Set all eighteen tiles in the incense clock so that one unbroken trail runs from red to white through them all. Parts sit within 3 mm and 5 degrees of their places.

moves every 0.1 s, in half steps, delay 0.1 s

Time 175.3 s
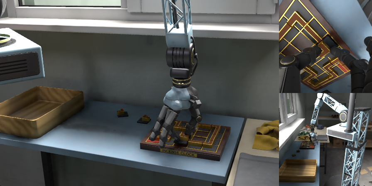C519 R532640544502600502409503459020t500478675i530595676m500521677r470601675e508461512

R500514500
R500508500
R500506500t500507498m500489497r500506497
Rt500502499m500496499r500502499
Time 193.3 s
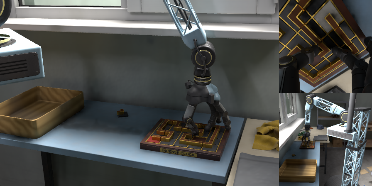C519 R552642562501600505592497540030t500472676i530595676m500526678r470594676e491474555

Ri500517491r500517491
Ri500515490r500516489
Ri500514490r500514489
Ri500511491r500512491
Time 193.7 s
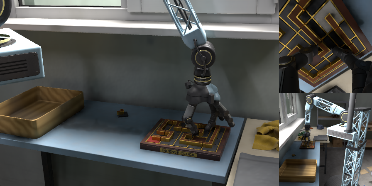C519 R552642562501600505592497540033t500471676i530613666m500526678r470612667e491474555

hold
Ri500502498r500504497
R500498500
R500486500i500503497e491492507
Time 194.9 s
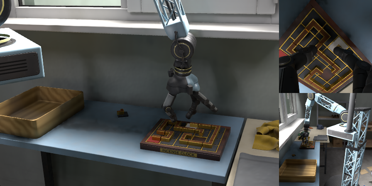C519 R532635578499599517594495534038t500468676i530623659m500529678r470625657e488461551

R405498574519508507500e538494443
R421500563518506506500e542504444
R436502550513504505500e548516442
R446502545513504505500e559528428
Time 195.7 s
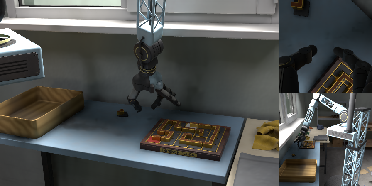C519 R501636603495593537597495525038t500468676i530623658m500529678r470625657e506467527

R433516555515506506500e549588457
R419524566517508507500e541606478
R418526568518506506500e532602489
R429524558518504506500e527600486
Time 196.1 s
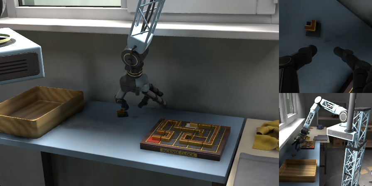C519 R487639615493589546598497520038t500468676i530623658m500529678r470625657e515484519

R447518539513504505500e521584484
R466512522507504504500e514560488
R481508512503502502500e509538489
Re505520491
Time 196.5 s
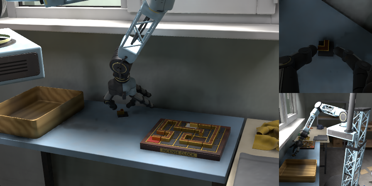C519 R475642625492584553598498517038t500468676i530623658m500529678r470625657e519500518

hold
hold
hold
hold
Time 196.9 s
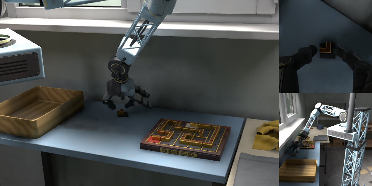C519 R474643626492584554599498517038t500468676i530623658m500529678r470625657e519502517

R500508500
R501516498
R501520498
R501518498
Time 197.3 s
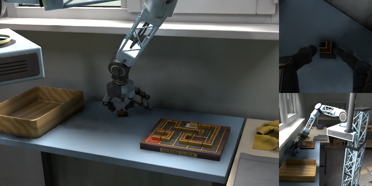C519 R474645625492584554599499517038t500468676i530623658m500529678r470625657e520504517

R500514500
R500508500
hold
hold
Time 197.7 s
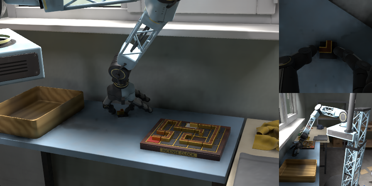C519 R474647625492584554599498517038t500468676i530623658m500529678r470625657e520507517

Rt500504500m500496500
Rt500506500m500495500
R500500500m500495500
Rt500506500m500495500
Rt500506500m500495500
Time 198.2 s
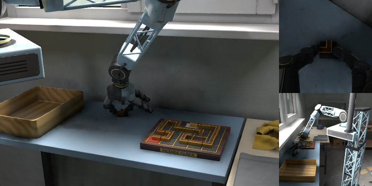C519 R474647625492584554599498517029t500473676i530623658m500525678r470625657e520507517

Rt500502499i500501499m500497499
Rt500505498i500499500m500491497r500497502
Rt500508496i500495504m500485494r500493506
Rt500510496i500492506m500485494r500493506
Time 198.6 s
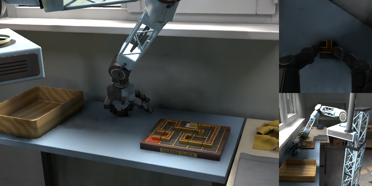C519 R474647625492584554599498517026t500474676i530621661m500524678r470623659e520507517

Rt500510497i500493506m500484495r500492506
R498500496i500495504m500485495r500492506
R494500490i500498501r500492506
R489498480i500498501r500492505
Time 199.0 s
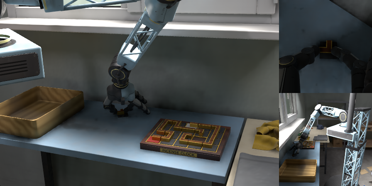C519 R474648625492584554599498517025t500475676i530611668m500523678r470614666e520507517

R483498469i500498501r500492505
R478500459r500492505
R470500448r500492505
R467500439
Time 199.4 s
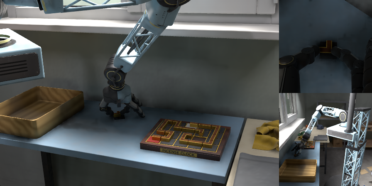C519 R470648618492584554599498517025t500475676i530603673m500523678r470605672e522509512

R465500438
R465500438
R465500438
R469500442
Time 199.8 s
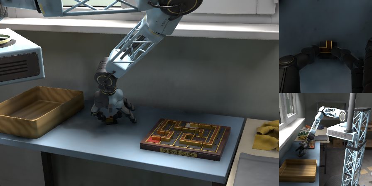C519 R462647604492584554599498517025t500475676i530603673m500523678r470600675e524514501

R473502452
R479502464e505518464
R486500476e503516472
R492500486t500505499i500503499m500492498e504510486
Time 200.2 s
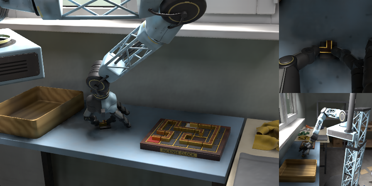C519 R457647595492584554599498517025t500475676i530603673m500523678r470600675e525518492

Rt500501500i500501500m500499500e501502494
R498500499t500499500m500501500e501498498
Re501498498
Rt500499500m500501500
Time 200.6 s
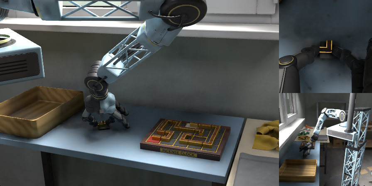C519 R456647594492584554599498517028t500474676i530604673m500525678r470600674e526519490

Rt500498500i500502499r500501499
Rt500494500i500505497m500505500r500505497
Ri500509494m500506500r500512492
Ri500515489m500504500r500519487
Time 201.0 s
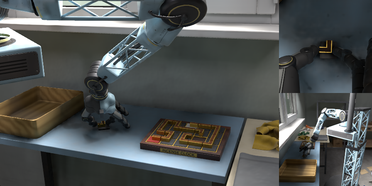C519 R456647594492584554599498517033t500471676i530605672m500527678r470602673e525520490

Rt500498500i500511492m500501500r500516488
Ri500507494r500513490
Ri500510491r500508494
R500498500i500509492
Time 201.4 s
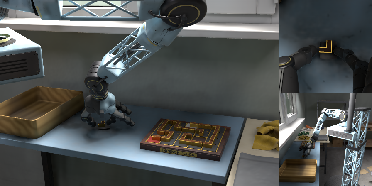C519 R456647594492584554599499517039t500468676i530615665m500530678r470621660e526520490

R500492500i500511490r500502498
R500486500i500509492
R500480500i500505496
R500480500i500505496
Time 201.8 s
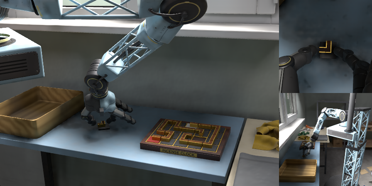C519 R456645594492584554599499517039t500468676i530621661m500530678r470624657e526518490

R500484500i500504496
R500490500i500502498
Ri500502498
hold
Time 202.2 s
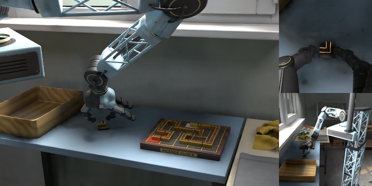C519 R456642594492584554599498517039t500468676i530622659m500530678r470624657e526514490

R500500500
hold
R500500500499502502500t500501500i500502498m500499500
R499498502494506503500t500504499i500501499m500494499r500499501
R501498503487514506500t500502500i500502498m500498500r500501500
R501498505480524511500t500503499m500497499
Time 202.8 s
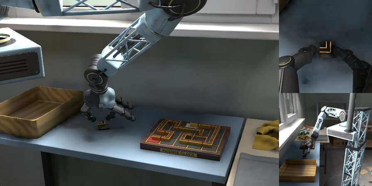C519 R456642594492585551599501514035t500469676i530622660m500527678r470624657e525513491

R503496506471532513500t500506499i500501499m500493498r500497503
R502496508465538512500t500501500i500504496m500500501r500499500
R500494512462542513500m500501501
R500494512462546510500r500502498e465440598
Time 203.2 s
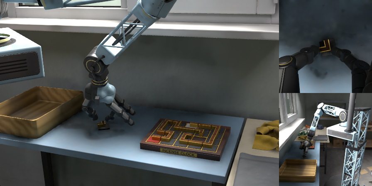C519 R457642595495594534599510487028t500473675i530621660m500524678r470623659e522502506

R501494510461546507500m500502500e462456592
R499496509465542505500e466472577
R500496507469536501500e473486561
R502498504478526498500
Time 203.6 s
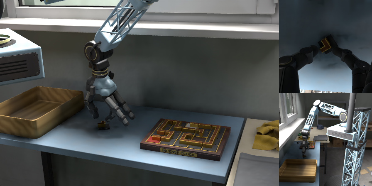C519 R457641596497599510588508454032t500471676i530621660m500527678r470625656e515493524

R501498503487516499500
R501500503493508500500
hold
hold
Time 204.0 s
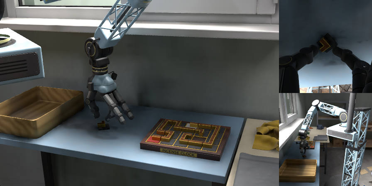C519 R458641596498600501583503444032t500471676i530621660m500527678r470625656e513493530

hold
R501510498
R501520498501498498500
R501526498
R501526498
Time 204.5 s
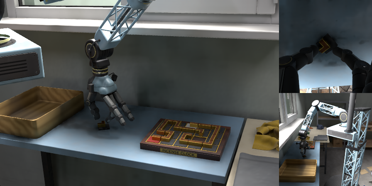C519 R458643596498600502583503444032t500471676i530621660m500527678r470625656e513494531

R501520498
R500512500t500501500i500504497m500498500
Rt500505500m500495500
hold
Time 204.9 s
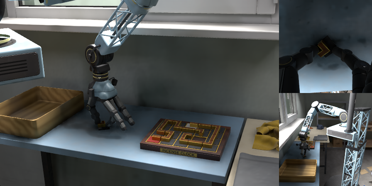C519 R458647596498600502583502445032t500471676i530622660m500527678r470625656e513498532

Rt500505500m500495500
Rt500505500m500495500
Rt500499500m500495500
Rt500502499m500497499r500499501
Rt500505498i500496504m500492497r500495504
